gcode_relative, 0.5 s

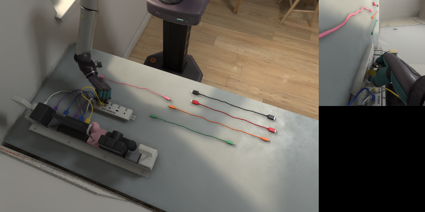R 636 -137 818, 73 13 -67, -5 99 15, 6, tips 12 33 123, 15 65 125, 7 42 71, -10 40 63, -22 39 57. Base. Camera 969 316 1797, -39 -17 -90, -37 93 -1

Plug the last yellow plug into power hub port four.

G91 G1 X0.3 Y5.0 Z8.8 A-5.7 B-1.8 C-1.4 S17.0
M100 (thumb) 2.6 -3.9 -0.1
M100 (little) -0.3 -0.9 0.9
